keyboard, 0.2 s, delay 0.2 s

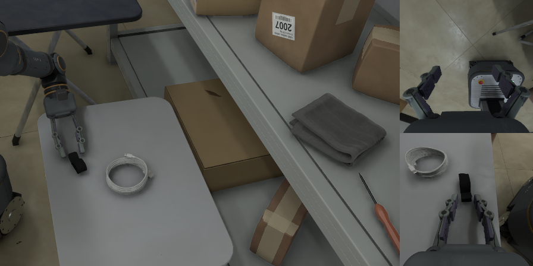R -235 931 833, 34 58 -74, -91 0 -42, 37. L -716 713 1134, 0 100 0, 95 0 -31, 106. Camera 1211, 8 70 70, 99 -11 0

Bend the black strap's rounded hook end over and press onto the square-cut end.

R> d1 r8 s2 i6 j3
